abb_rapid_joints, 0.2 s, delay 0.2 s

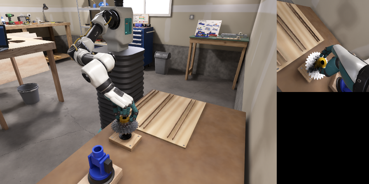R joints 19 61 70 81 -68 -41, 455 -591 905, 0 1 -100, 94 35 0, 39, tips 9 22 124, 27 73 126, 7 79 126, -10 40 61, -21 40 55. Torso joints 359. Base. Camera 801 -1042 1300, -47 76 -44, 85 52 0
MoveAbsJ [19.3,60.8,70.2,80.7,-68.4,-40.7], vmax, fine, tool0;
g_MoveTo 39.3;
Set_thumb [8.7,21.6,123.7];
Set_index [26.7,72.9,125.6];
Set_middle [7.2,78.9,125.9];
Set_ring [-9.9,40.0,60.9];
Set_little [-20.8,39.8,54.8];
Set_torso [359.1];
Set_base [0.0,0.0,0.0];

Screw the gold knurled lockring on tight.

MoveAbsJ [3.1,64.0,87.3,55.0,-54.2,15.3], vmax, fine, tool0;
g_MoveTo 21.2;
Set_thumb [16.9,44.5,118.1];
Set_index [22.9,61.3,123.1];
Set_middle [6.2,64.6,122.2];
Set_ring [-9.9,41.0,57.4];
Set_little [-20.9,39.9,52.1];
Set_base [0.0,-0.1,0.0];
